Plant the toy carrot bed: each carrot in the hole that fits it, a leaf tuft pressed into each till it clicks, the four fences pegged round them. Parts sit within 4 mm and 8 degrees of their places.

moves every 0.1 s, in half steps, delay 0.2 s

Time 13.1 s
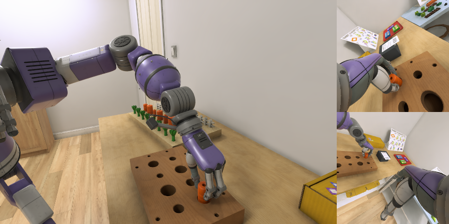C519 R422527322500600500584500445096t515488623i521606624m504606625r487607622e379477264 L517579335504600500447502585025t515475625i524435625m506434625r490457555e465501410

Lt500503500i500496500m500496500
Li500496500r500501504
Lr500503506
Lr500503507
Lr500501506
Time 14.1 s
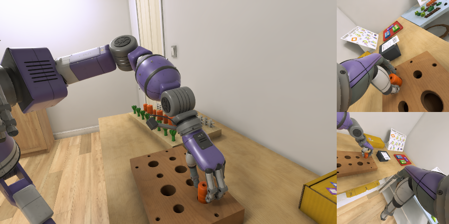C519 R422527322500600500584500445096t515488623i521606624m504606625r487607622e379477264 L517580335504600500447502585034t515478624i524429625m506429625r490460565e464500410

L496442553500492500500t500498500i500502500m500502500r499500500
L493474596500484500500t500497500m500501500r499500500
L491498626499480502500t501494499i499503500m500503499r500500499
L490506636499478502500t500501500i500499500m501500500r501500500
L488508635501478503500t500496499i500502499m500503499
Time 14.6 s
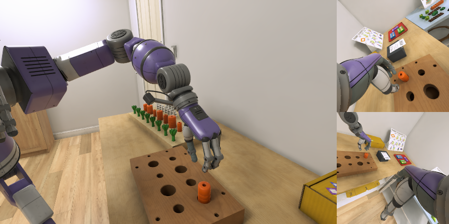C519 R422527322500600500584500445096t515488623i521606624m504606625r487607622e379477263 L517566346505600500441502581029t515475624i524430625m506431625r489460566e459494423

L489506634501478503500t500502501i500501501m500500501r500500501
L490506636501478503500t500497500i500502500m500501500
L489506634501478503500t501493498i500504499m500503499r500500498
L489508629501480503500t500501500i500501500m501500500r500500501
L490510632501480503500i500499501m500499501r500500501e434648532
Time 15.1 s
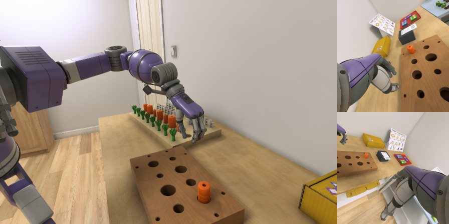C519 R422527322500600500584500445096t515488623i521606624m504606625r487607622e379477263 L514567382503600500426503567025t515472624i524433626m506433625r490460566e443508452

L488510635502478504500i500498501m500498501
L489508638502476504500
L489506629503478502500
L492506617503482502500
L494502595502486501500
